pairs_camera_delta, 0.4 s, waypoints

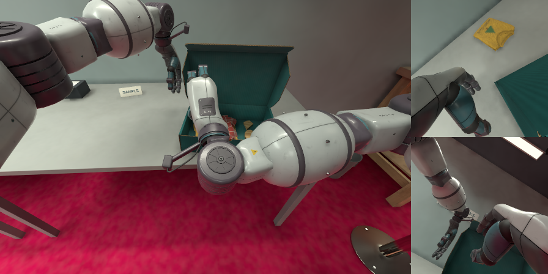R -24 -124 464, -11 -35 93, -3 -94 -35, 48, tips 21 24 153, 30 92 154, 6 93 154. L -141 -220 713, -2 99 17, -5 16 -99, 86, tips 21 -5 153, 30 -112 155, 6 -111 155. Base. Head -5 42. Camera 490, 0 -74 -67

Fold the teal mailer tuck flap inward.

R: position x=+18 y=-150 z=-2 rotation rx=+7.9 ry=+1.4 rz=+2.8 grip=-4 thumb thumb_x=+0 thumb_y=+1 thumb_z=+0 index index_x=+0 index_y=-2 index_z=+0 middle middle_x=+0 middle_y=-1 middle_z=+0 | L: position x=+0 y=+0 z=+0 grip=+1 thumb thumb_x=+0 thumb_y=-1 thumb_z=+0 index index_x=+0 index_y=+0 index_z=+0 middle middle_x=+0 middle_y=+0 middle_z=+0 | base forward=+0 left=+0 turn_left=+0.0 | head pan=-0.1 tilt=-0.1
